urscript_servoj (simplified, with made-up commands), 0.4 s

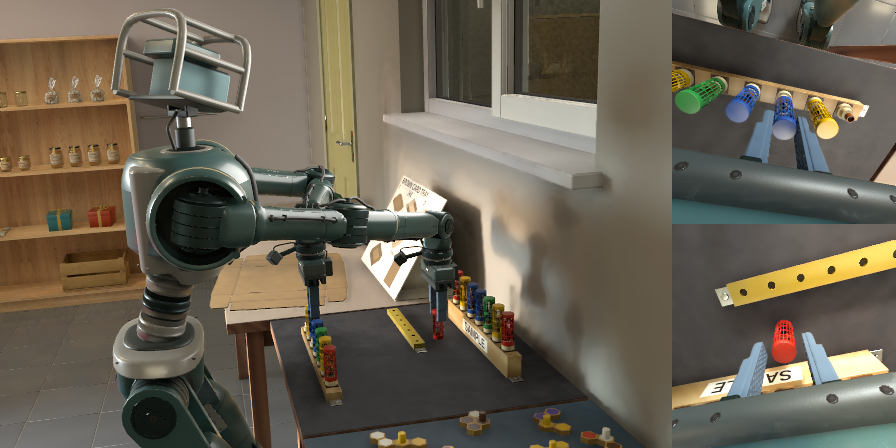R joints 78 -21 -99 19 -89 79 -140, 560 79 62, 0 0 -100, -2 100 0, 41. L joints 78 27 -96 131 75 -88 105, 270 58 108, 0 0 -100, -1 100 0, 24. Torso joints 415. Base. Camera 92 -1508 670, 15 96 -23, 99 -16 -5
right: servoj([1.3698, -0.3730, -1.7286, 0.3253, -1.5510, 1.3712, -2.4469])
right: rq_move(159)
left: servoj([1.3669, 0.4735, -1.6797, 2.2906, 1.3003, -1.5393, 1.8383])
left: rq_move(199)
set_torso([0.415])
set_base([0.000, 0.000, 0.0000])

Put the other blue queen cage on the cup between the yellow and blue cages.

left: servoj([1.3587, 0.4736, -1.6884, 2.2862, 1.2866, -1.5336, 1.8362])
left: rq_move(206)
set_base([0.000, 0.000, 0.0003])
